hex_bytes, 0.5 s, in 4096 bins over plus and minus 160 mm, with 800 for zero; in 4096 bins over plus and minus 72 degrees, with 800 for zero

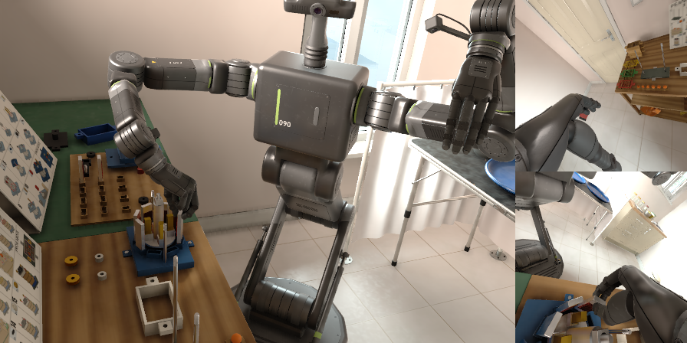R -133 694 1051, 2 100 -2, 100 -2 -8, 5, tips 15 36 124, 24 55 126, 6 56 125, -10 43 56, -22 42 51. L 388 339 839, 0 100 0, 40 0 91, 96, tips 15 12 123, 21 -106 124, 4 -106 125, -13 -107 122, -28 -104 102. Base. Camera 816, 4 47 88, 100 -8 0

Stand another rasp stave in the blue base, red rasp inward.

7FC80887F800800800FFF8008008007F87F37FD7FD7EC7F78008008008008008007FD7FC802800800800000800800800800800800800800800800800800800800800800800800
